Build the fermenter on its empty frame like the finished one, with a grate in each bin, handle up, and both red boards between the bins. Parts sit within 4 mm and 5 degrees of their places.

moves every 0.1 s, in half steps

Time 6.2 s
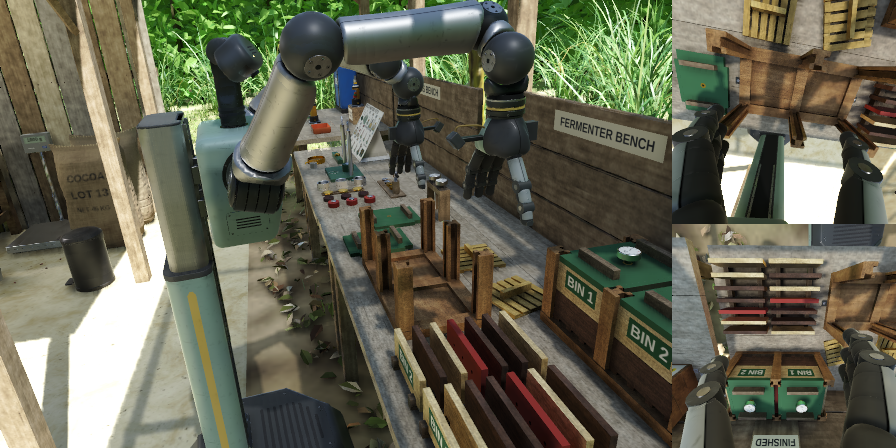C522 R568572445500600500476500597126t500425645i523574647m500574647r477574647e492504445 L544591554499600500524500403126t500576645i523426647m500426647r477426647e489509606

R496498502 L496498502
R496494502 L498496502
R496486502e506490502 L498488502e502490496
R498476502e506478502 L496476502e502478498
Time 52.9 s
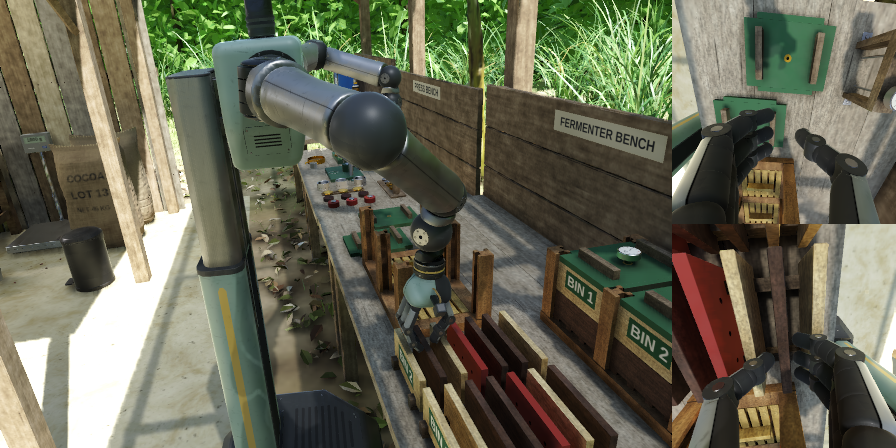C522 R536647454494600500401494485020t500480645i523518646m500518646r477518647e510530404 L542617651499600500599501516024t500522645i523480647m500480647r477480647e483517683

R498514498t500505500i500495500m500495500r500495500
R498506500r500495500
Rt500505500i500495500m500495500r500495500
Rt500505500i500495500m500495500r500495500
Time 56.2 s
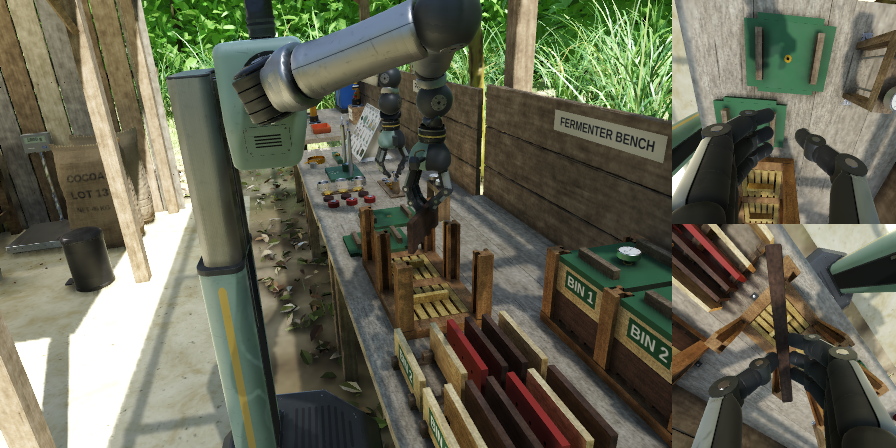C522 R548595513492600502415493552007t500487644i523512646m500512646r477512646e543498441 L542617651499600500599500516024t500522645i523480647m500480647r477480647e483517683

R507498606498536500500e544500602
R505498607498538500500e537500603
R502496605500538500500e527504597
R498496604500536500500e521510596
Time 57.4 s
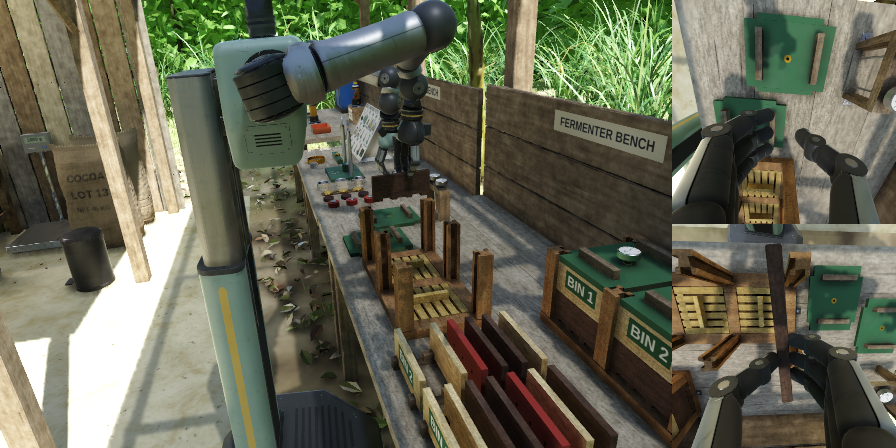C522 R547595580492600504477495597007t500487644i523512646m500512646r477512646e549501507 L542617652500600500599500516024t500522645i523480647m500480647r477480647e483517683

R491516550500518500500
R494518523500508498500
R497512505
R498504498502500500500
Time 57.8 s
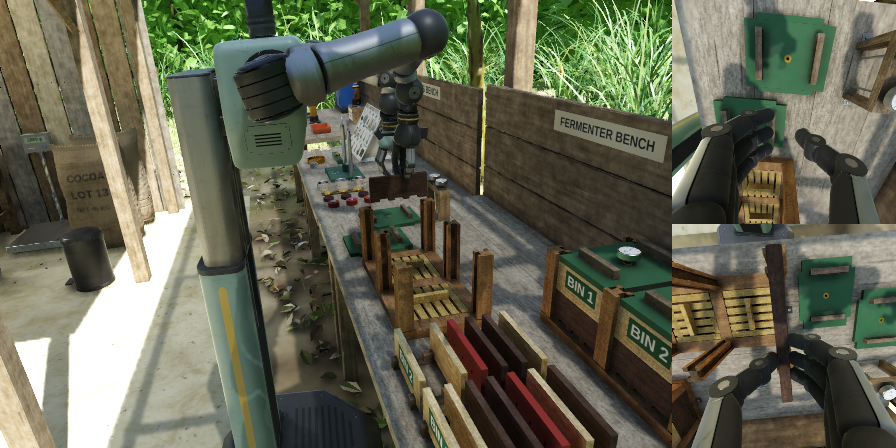C522 R546599588493600504486495599007t500487644i523512646m500512646r477512646e547505515 L542617651499600500599501516024t500522645i523480647m500480647r477480647e483517683

hold
hold
hold
R493498497501500506500
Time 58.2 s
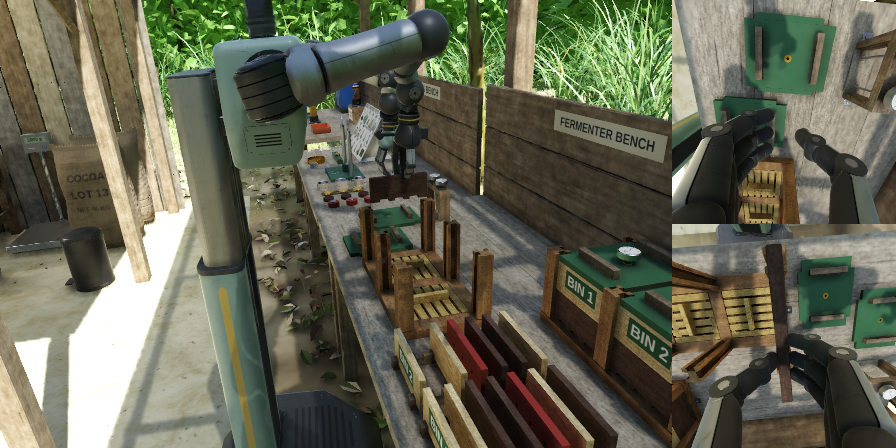C522 R546599588492600504485495599007t500487644i523512646m500512646r477512646e547505514 L542617652499600500599501516024t500522645i523480647m500480647r477480647e483517683

R491500497504500511500
R493504497504498509500
R495508497
R497514496
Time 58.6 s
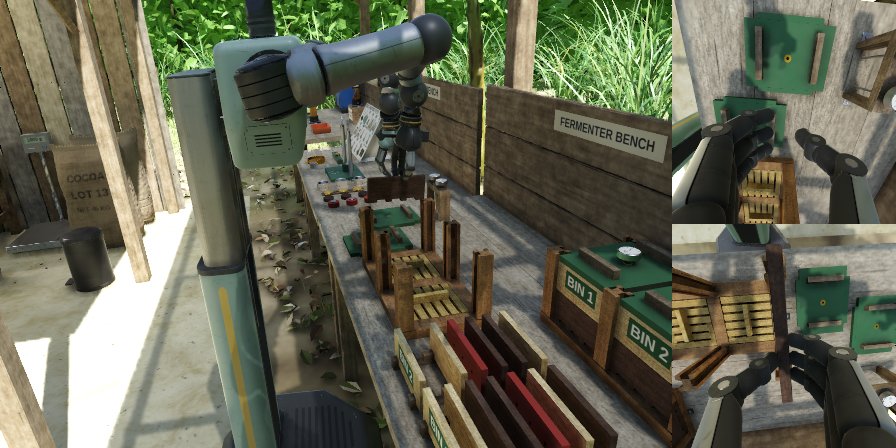C522 R545601588487599506485492599007t500487644i523512646m500512646r477512646e548507513 L542617651499600500599501516024t500522645i523480647m500480647r477480647e483517683

R498518498
R502520500
R508524499
R502524498499500496500
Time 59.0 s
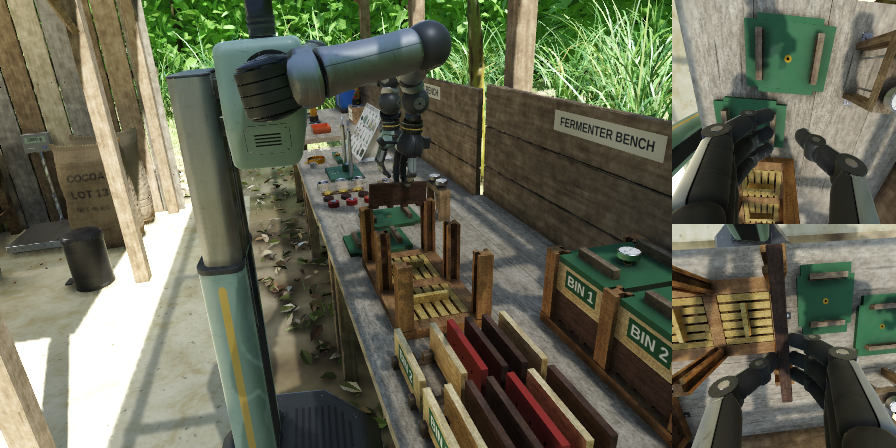C522 R546606588487599506485492599007t500487644i523512646m500512646r477512646e548510514 L542617652499600500599500516024t500522645i523480647m500480647r477480647e483517683

R493520497501500494500
R493512497
R497502496
hold
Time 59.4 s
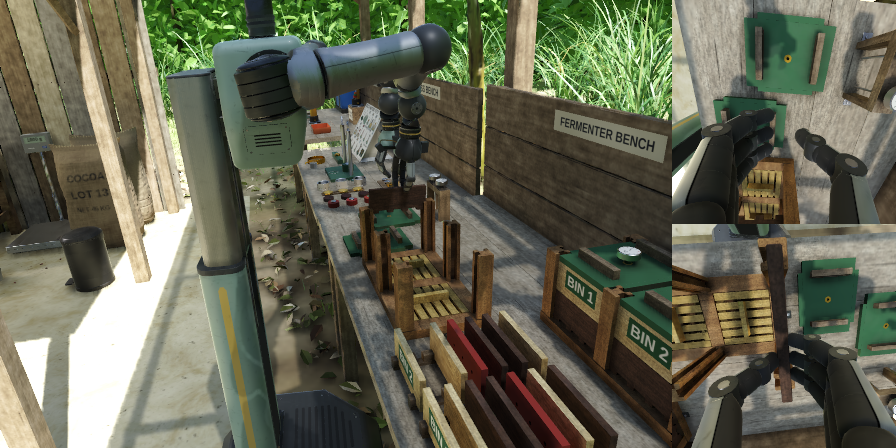C522 R546609588489599506485492599007t500487644i523512646m500512646r477512646e549512514 L542617651499600500599501516024t500522645i523480647m500480647r477480647e483517683

hold
R493516497501500496500
R489540498503500491500
R489568498t500528485i500483492e498536513
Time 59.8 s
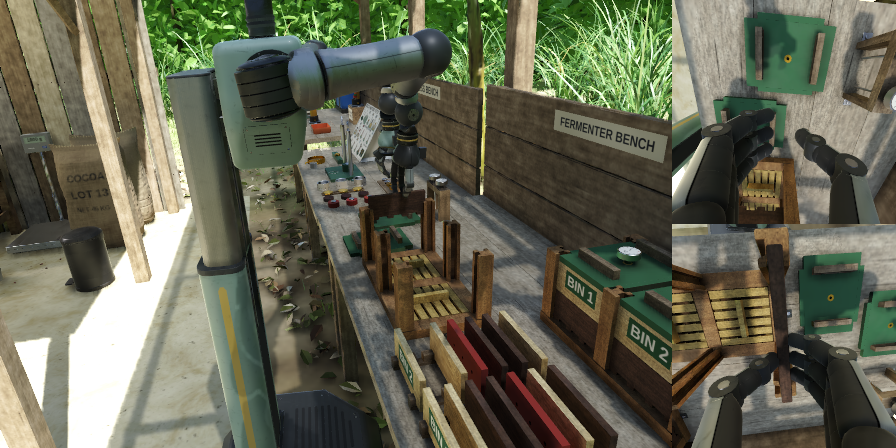C522 R545615588493600507485492599007t500487644i523512646m500512646r477512646e549514514 L542617651499600500599500516024t500522645i523480647m500480647r477480647e483517683

R494588499e495550519
R496600499e492560522
R496598501
R494580501
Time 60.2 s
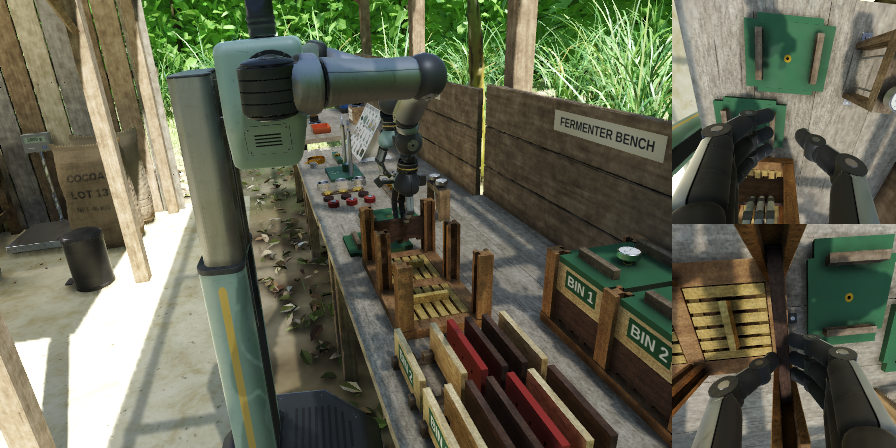C522 R545634588493600506485493599007t500486644i523512646m500512646r477512646e547526518 L542617651499600500599501516024t500522645i523480647m500480647r477480647e483517683

R494560501e490554510
R496538501e493544505
R496522501e494532503
R496510501
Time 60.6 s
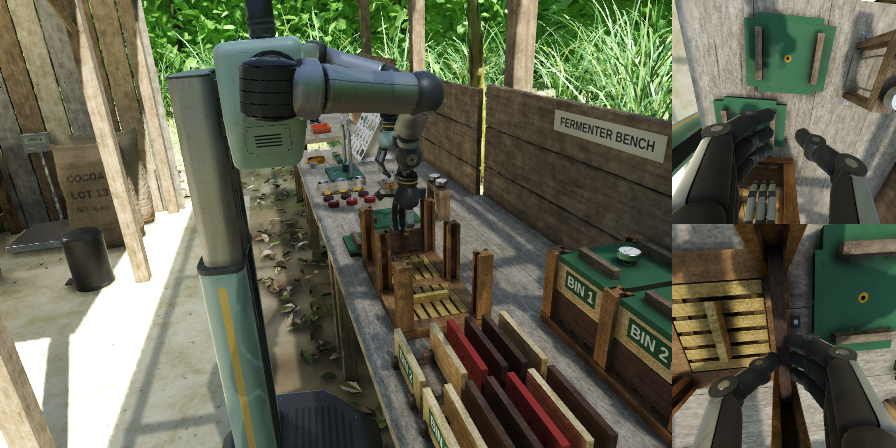C522 R544644588493600506485493599007t500486644i523512646m500512646r477511646e546535519 L542617651499600500599500516024t500522645i523480647m500480647r477480647e483517683

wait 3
Rt500515494i500491497m500491497r500492497
R496494501t500501500i500499500m500499500r500499500
Rt500499500i500501500m500501500r500501500
hold
Rt500500499i500501499m500501499r500501499
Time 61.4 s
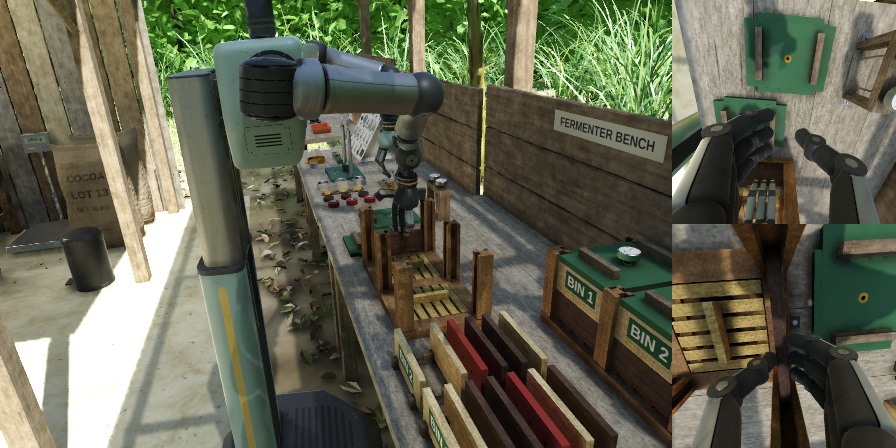C522 R544645588493600507485492599011t500483645i523513647m500513647r477512647e546536519 L542617652499600500599501516024t500522645i523480647m500480647r477480647e483517683

R496492499i500502500m500502500r500502500
R498478498t500498499i500504500m500504500r500504500
R500458498t500498499i500504500m500504500r500504500
R499430496
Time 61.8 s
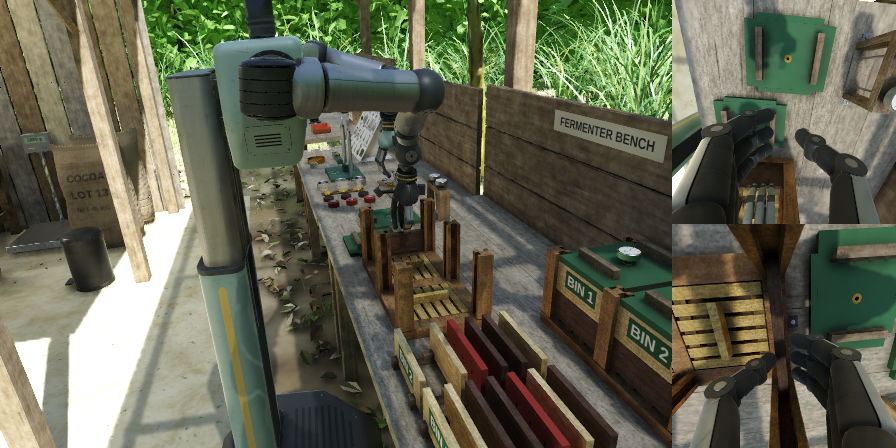C522 R544640588493599507485492599016t500482644i523516646m500516646r477515646e547533518 L542617652499600500599501516024t500522645i523480647m500480647r477480647e483517683

R497408496i500503500m500503500r500503500
R499396496t500499500
R499396492
R500412476498496500500e510440476
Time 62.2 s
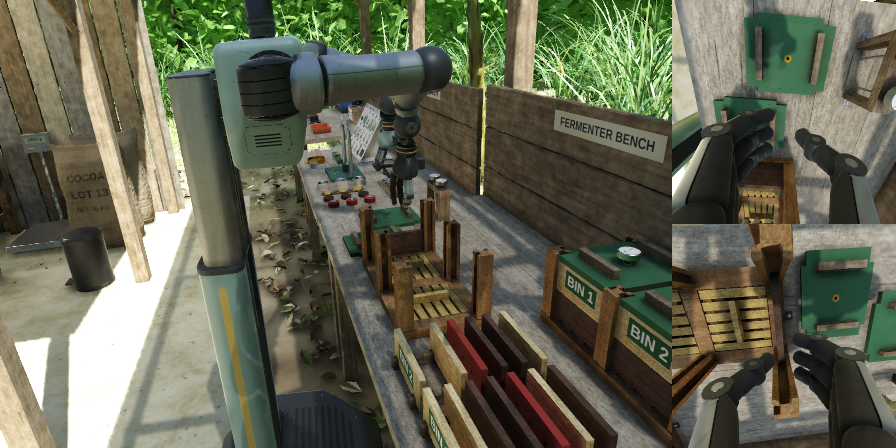C522 R544619588493600507485492598020t500480644i523519646m500518646r477518646e549521514 L542617651499600500599501516024t500522645i523480647m500480647r477480647e483517683

R500432455498490500500
R503460426500482500500
R503482402500476500500
R505494389500474500500
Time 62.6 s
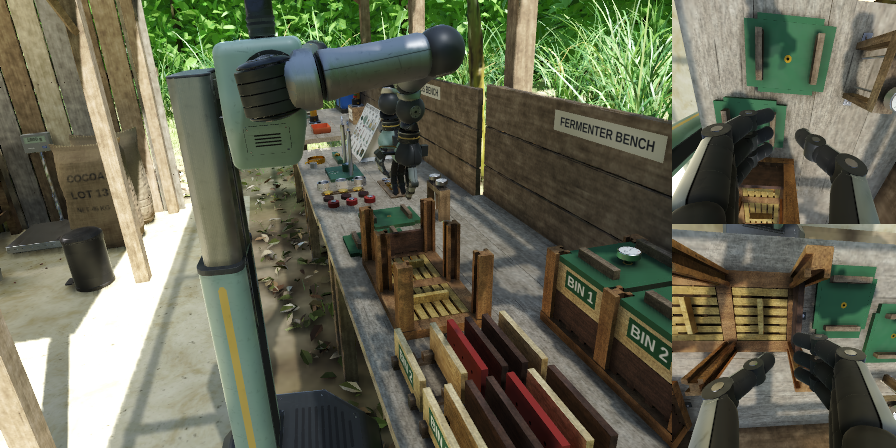C522 R545609576493600506475492596020t500480644i523519646m500519646r477518646e553513500 L542617652499600500599501516024t500522645i523480647m500480647r477480647e483517683

R504500388500472500500e514486406
R504500387500472500500e507480403
R505498389500472500500
R505498389500472500500
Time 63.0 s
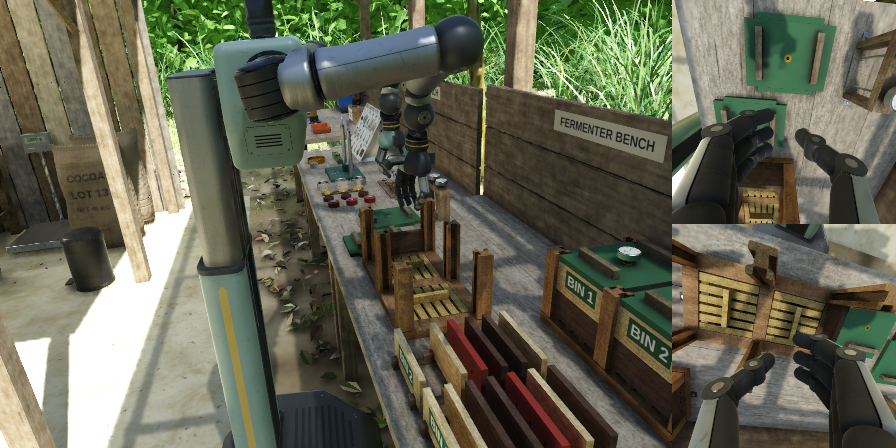C522 R546609549492600505453492588020t500480644i523519646m500519646r477518646e555509478 L542617651499600500599501516024t500522645i523480647m500480647r477480647e483517683

R505500389500472500500
R505500389500474500500
R504500388500474500500e475484407
R504498388500472500500
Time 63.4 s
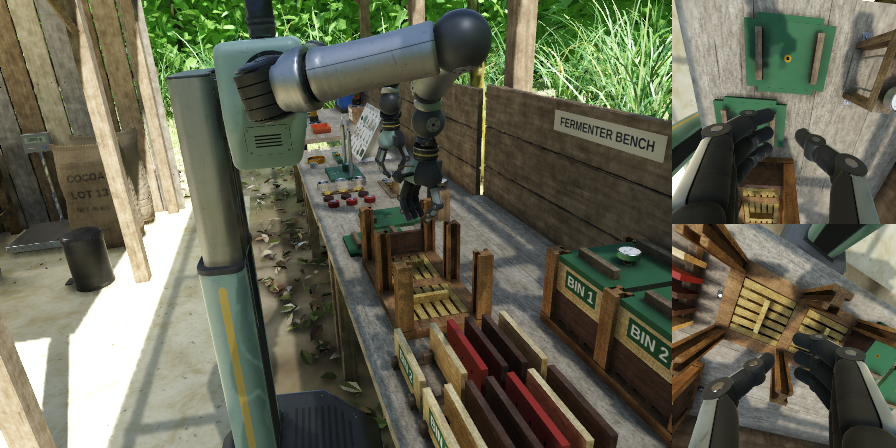C522 R547609528492600505438491578020t500480644i523519646m500519646r477518646e551506455 L542617651499600500599501516024t500522645i523480647m500480647r477480647e483517683

R502498388500472500500
R504498387500472500500
R504500387500472500500
R505500389500472500500e447494416
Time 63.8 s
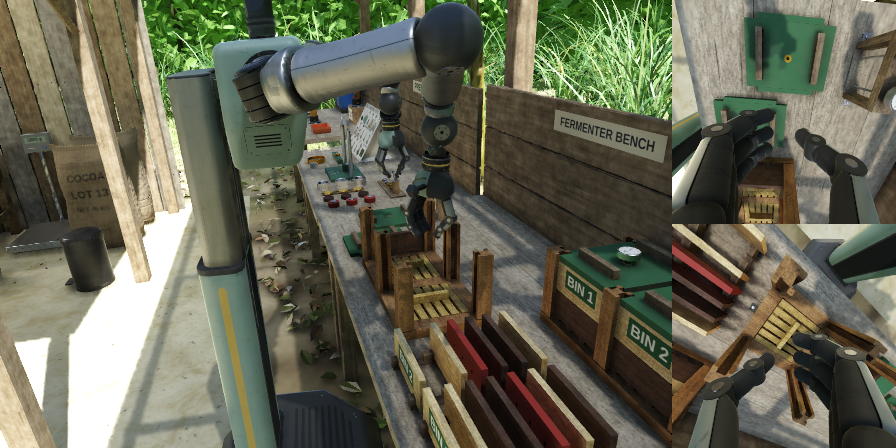C522 R548609504491600503423491563020t500480644i523519646m500519646r477518646e541505434 L542617651499600500599501516024t500522645i523480647m500480647r477480647e483517683

R505500389500472498500e441496421
R505502389500472498500e436504424
R504508387500472500500e432512427
R505514389500472500500e434514435
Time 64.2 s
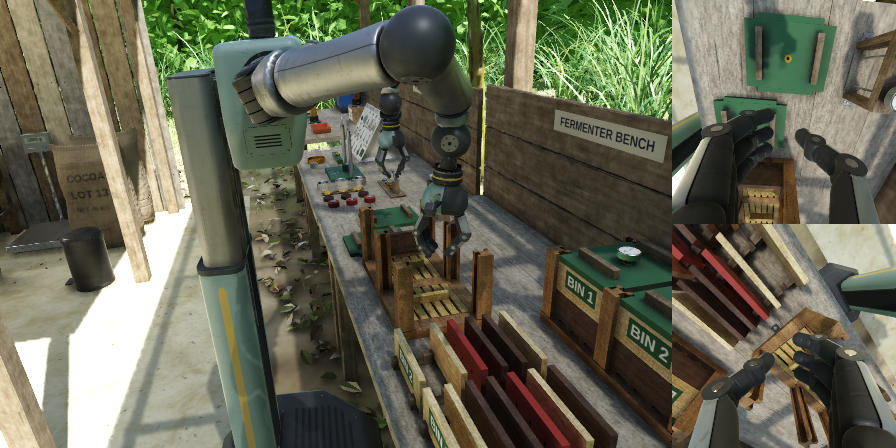C522 R549610477492600502410491543020t500480644i523519646m500519646r477518646e526506417 L542617651499600500599501516024t500522645i523480647m500480647r477480647e483517683

R505520391500472498500e438518446
R504528396500474498500
R504534398500474498500e441536456
R504538398500474498500e445544463
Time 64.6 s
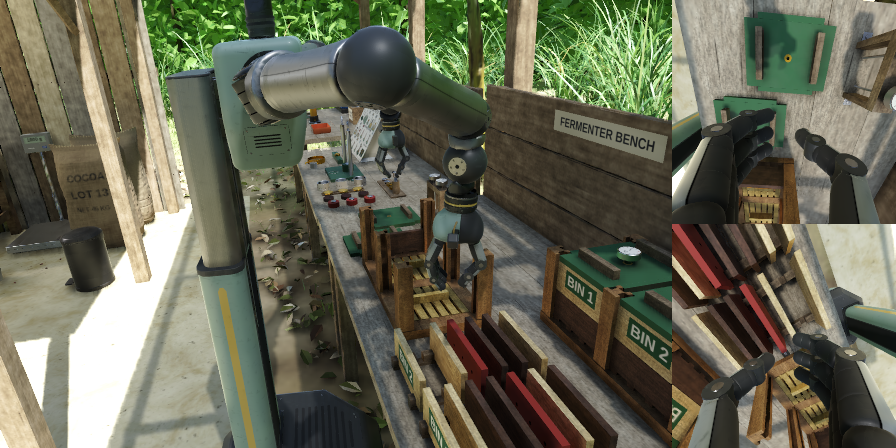C522 R551616454492600501403492525020t500480644i523519646m500519646r477518646e511512405 L542617651499600500599500516024t500522645i523480647m500480647r477480647e483517683

R505542400500474498500e450544470
R503544400500474498500
R503544402500474498500
R503544402500474498500e469526487 Le506498499
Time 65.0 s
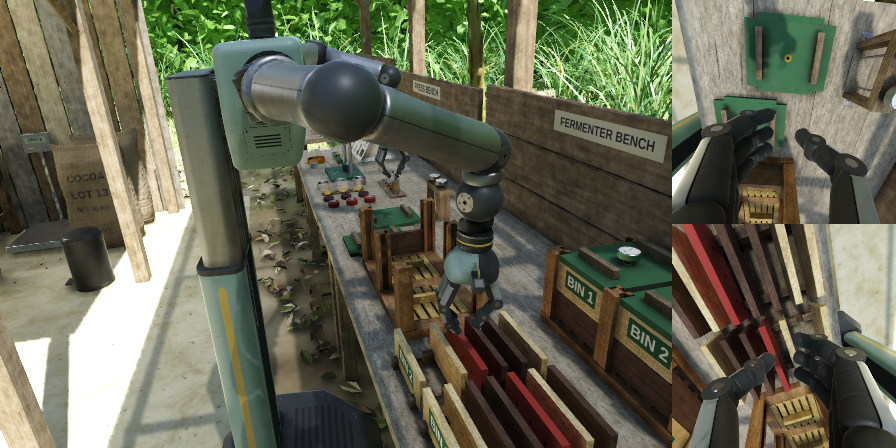C522 R551625434493600500401493508020t500480644i523519646m500519646r477518646e501520399 L542617651499600500599500516024t500522645i523480647m500480647r477480647e483517683

R505546402500476498500e476528492
R502546410500478498500
R502544422502480498500
R501538449500486498500
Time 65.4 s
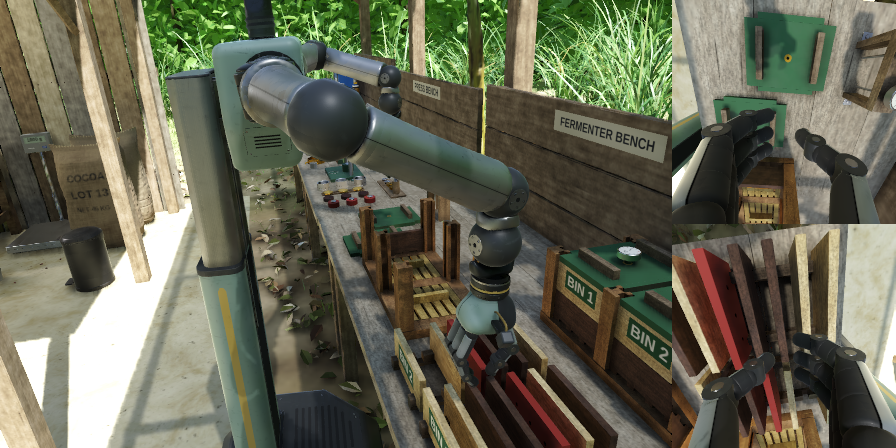C522 R552635414494600500401494491020t500480644i523519646m500519646r477518646e497524398 L542617651499600500599500516024t500522645i523480647m500480647r477480647e483518683

R501530473500492498500e507514503 Le506500499
R500516490500496498500
hold
R498498500
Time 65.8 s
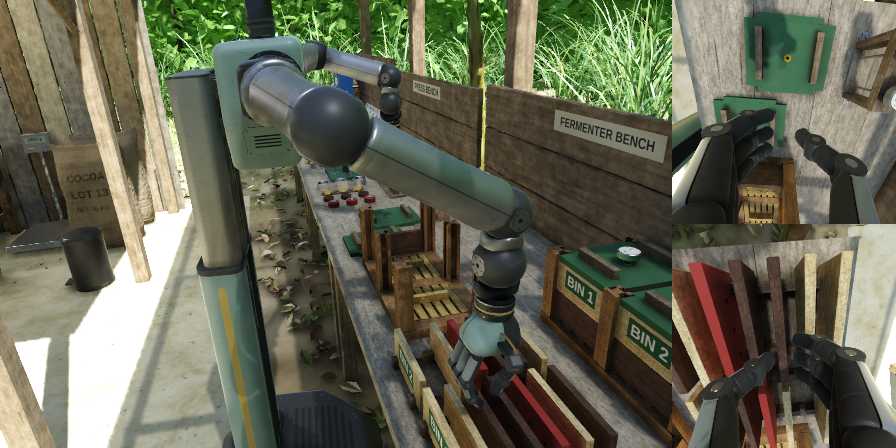C522 R553641408495600499401495485020t500480644i523519646m500519646r477518646e497526398 L542617651500600500599500516024t500522645i523480647m500480647r477480647e483518683

hold
hold
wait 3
R498498502
hold
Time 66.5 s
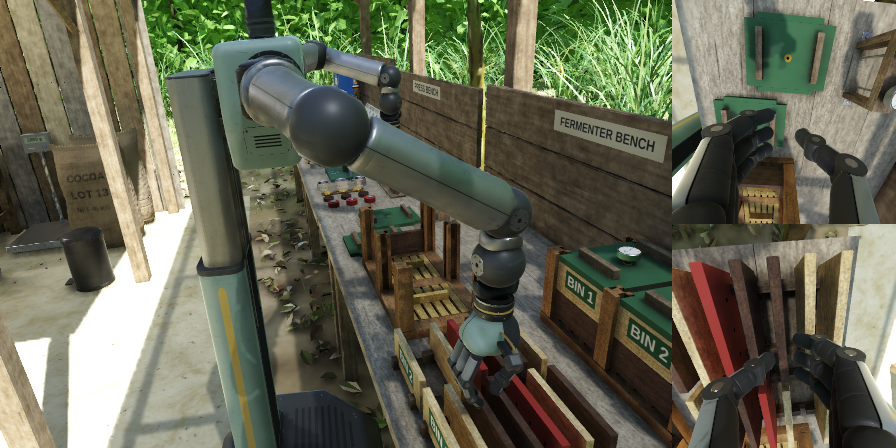C522 R553641408495600499401495485020t500480644i523519646m500519646r477518646e497526398 L542617651499600500599500516024t500522645i523480647m500480647r477480647e483518683

R498498502
hold
hold
R500510500
R500522500
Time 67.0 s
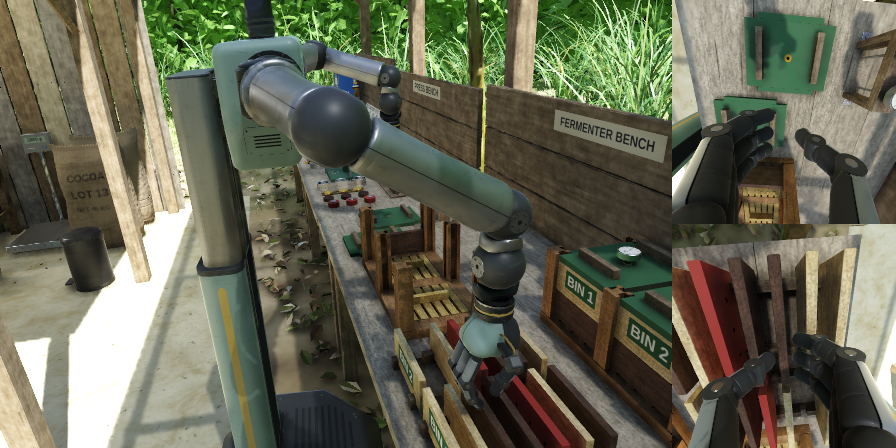C522 R553642408495600499401495485020t500480644i523519646m500519646r477518646e498526398 L542617651499600500599500516024t500522645i523480647m500480647r477480647e483518683

R500526500500500502500
R500524500
R500520502
R498518500i500499500m500499500r500499500
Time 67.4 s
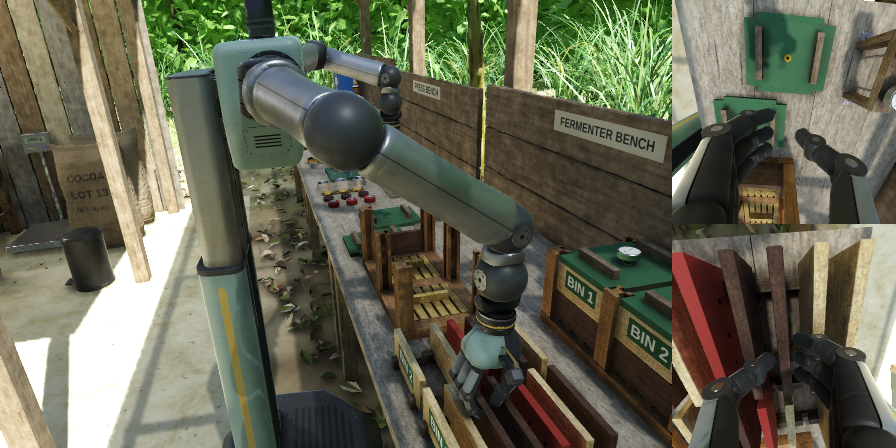C522 R553647408494600500401494485020t500480644i523519646m500519646r477518646e501528400 L542617651499600500599501516024t500522645i523480647m500480647r477480647e483518683

R498512500t500503500i500496500m500496500r500496500
R496506501
Ri500496500m500496500r500496500
Rt500503500i500496500m500496500r500496500
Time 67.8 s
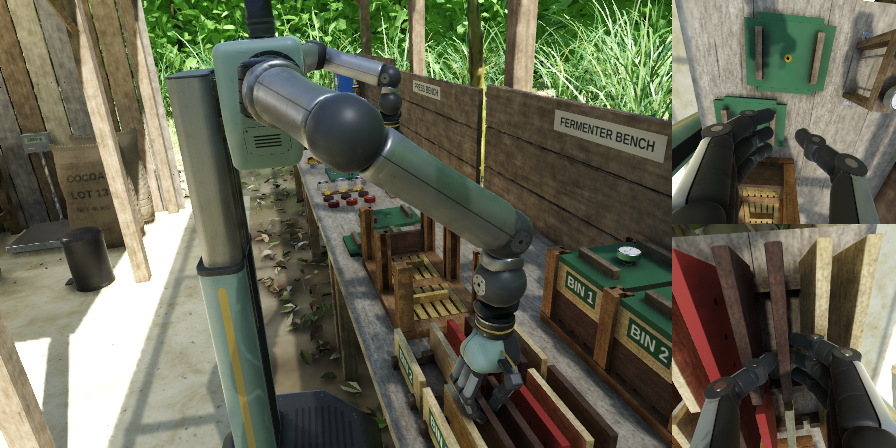C522 R553649408494600499401494485015t500483644i523515646m500515646r477515646e502529400 L542617651499600500599500516024t500522645i523480647m500480647r477480647e483518683

Rt500503501i500496500m500496500r500496500
Rt500503501i500496500m500496500r500496500
Rt500498500i500495500m500500501r500501500
Rt500506498i500497499m500497499r500497499
Rt500518491i500492496m500491496r500491496
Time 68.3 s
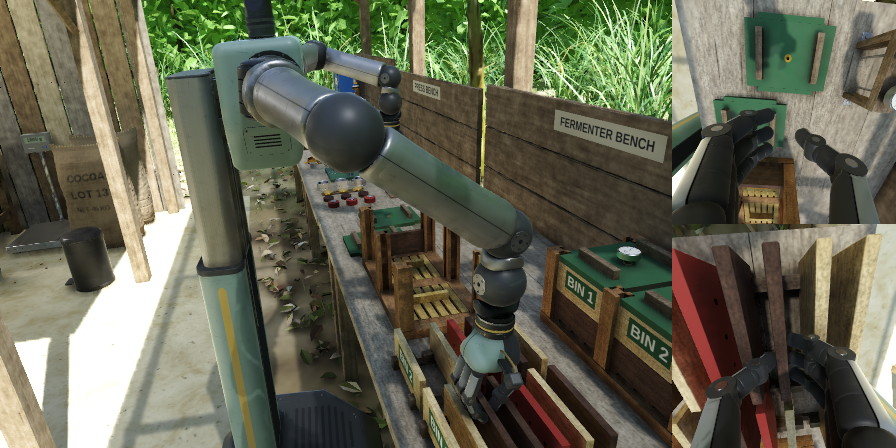C522 R553649408494600499401494486011t500483645i523512647m500512647r477512646e502529400 L542617651499600500599500516024t500522645i523480647m500480647r477480647e483518683

Rt500529484i500487493m500485493r500485493
Rt500530483i500485493m500484493r500484493
Ri500484493r500484493
Rt500528484m500484493
hold
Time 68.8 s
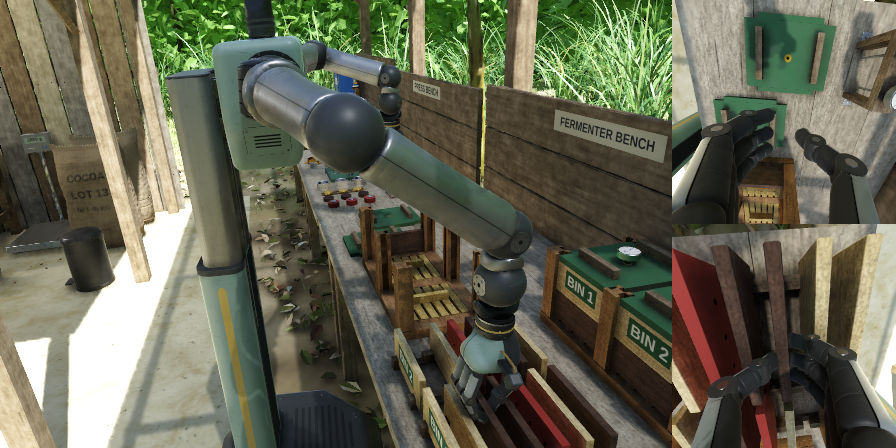C522 R553649408494600500401494485008t500486644i523511646m500511646r477512646e502529400 L542617651499600500599500516024t500522645i523480647m500480647r477480647e483518683

R500494500
R500478500
R498456500
R498430500
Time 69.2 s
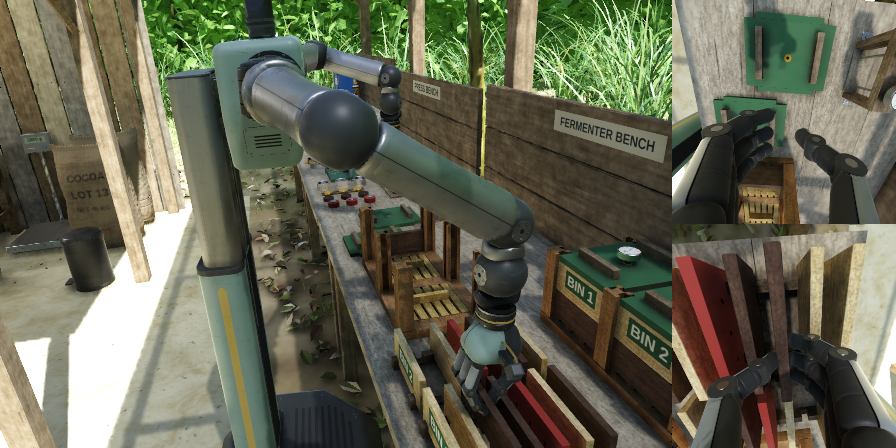C522 R553643408494600500401494485008t500486644i523511646m500511646r477512646e500528399 L542617651499600500599501516024t500522645i523480647m500480647r477480647e483518683

R498408502
R499398514
R499398531
R502414559
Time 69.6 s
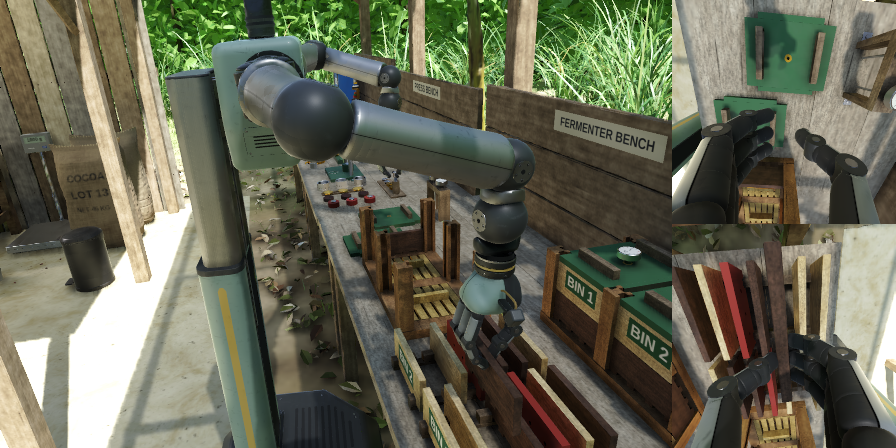C522 R553622413495600500401495486008t500486644i523511646m500511646r477512646e493523397 L542617651500600500599500516024t500522645i523480647m500480647r477480647e483518683

R504432582
R505444595
R505450597498500500500e544478517
R505452599e552464521
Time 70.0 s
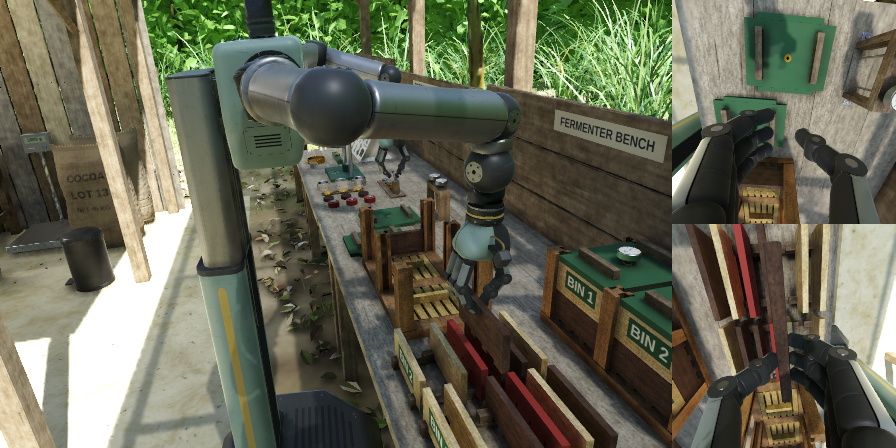C522 R555612430494600499401494485008t500486644i523511646m500511646r477512646e498520398 L542617651499600500599501516024t500522645i523480647m500480647r477480647e483518683

R503452599e557454526
R503452599500500500500e563448536
R503454599498500500500e568448543
R504460603e570440551
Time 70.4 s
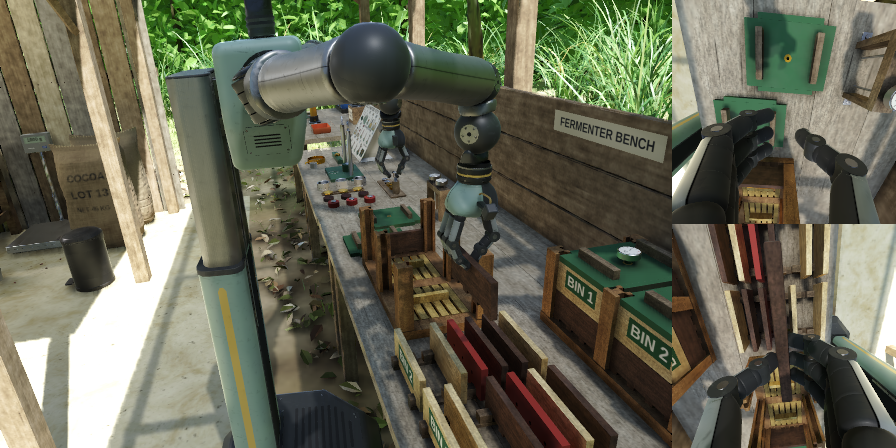C522 R556601455495600497401494485008t500486644i523511646m500511646r477512646e511509405 L542617651499600500599500516024t500522645i523480647m500480647r477480647e483517683

R504468603500500500500e569446559
R504472605e571450571
R505478607500500500500e571450577
R504484605500500498500e568462583
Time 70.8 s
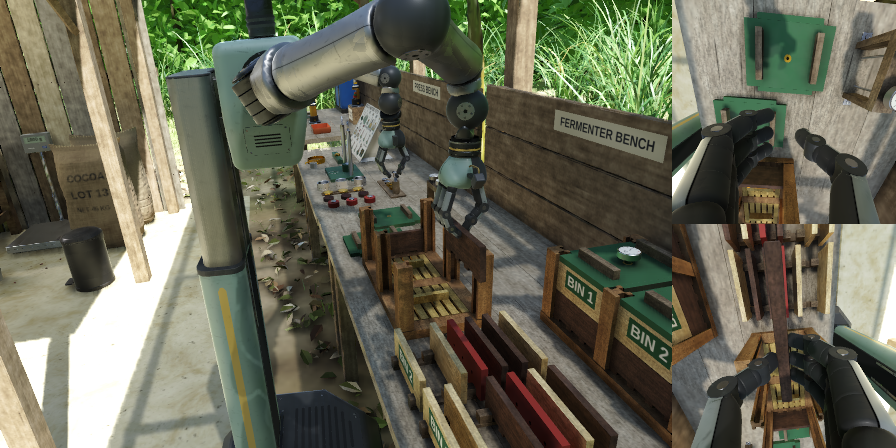C522 R558595478495600496401494485008t500486644i523511646m500511646r477512646e526498420 L542617651499600500599500516024t500522645i523480647m500480647r477480647e483517683

R505490607500500498500e567478590
R503494609500500500500e563486592
R505496607500500500500
R505496607
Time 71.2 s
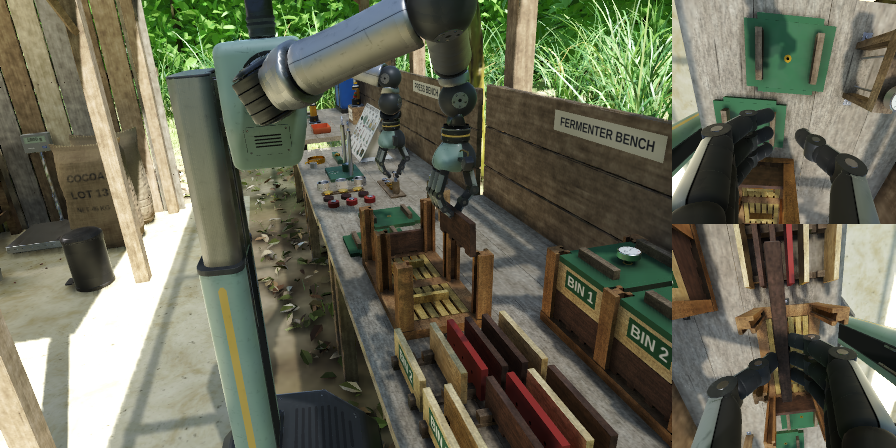C522 R560594502495600495401494485008t500486644i523511646m500511646r477512646e540493439 L542617651499600500599501516024t500522645i523480647m500480647r477480647e483518683

R505498609500500498500
R505498607
R503498607e531500604
R504496605500500500500e523500608
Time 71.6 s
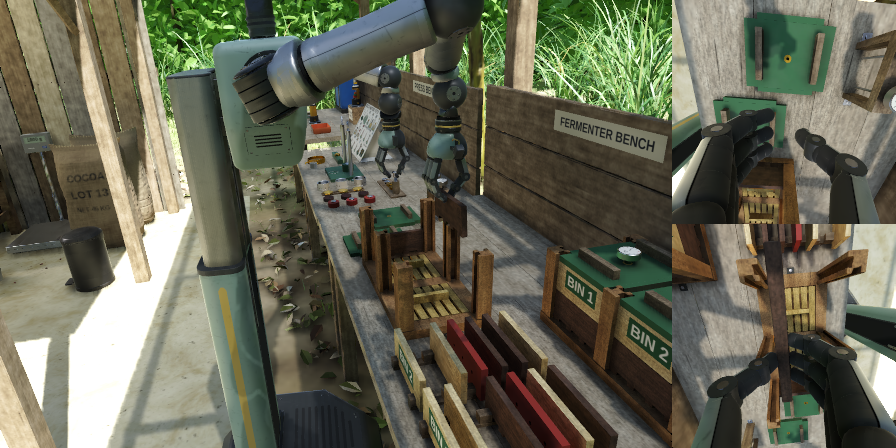C522 R561594526495600495401494486008t500486644i523511646m500511646r477512646e549494461 L542617652499600500599500516024t500522645i523480647m500480647r477480647e483518683

R504496605498500498500e512490616
R504496605e501482618
R504496605e496492614
R504496605e493508609
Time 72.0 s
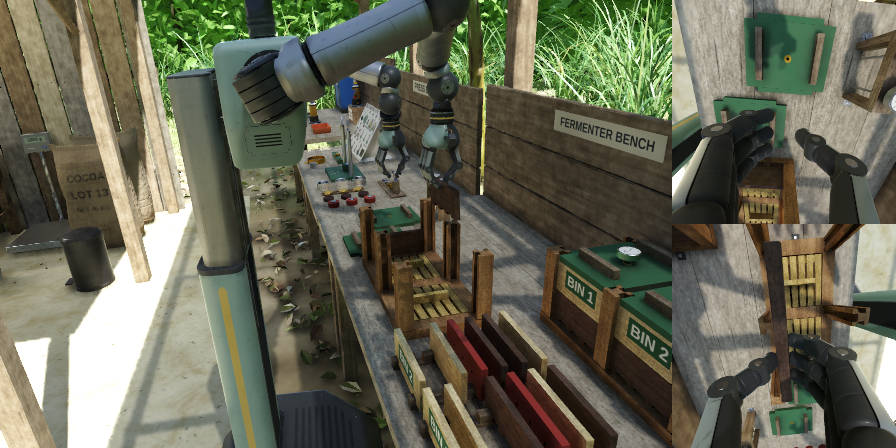C522 R563594550495600493401494486008t500486644i523511646m500511646r477512646e550491486 L542617652500600500599500516024t500522645i523480647m500480647r477480647e483517683

R504498605500500498500e487514610
R505502597
R503508587
R502516557500500500500
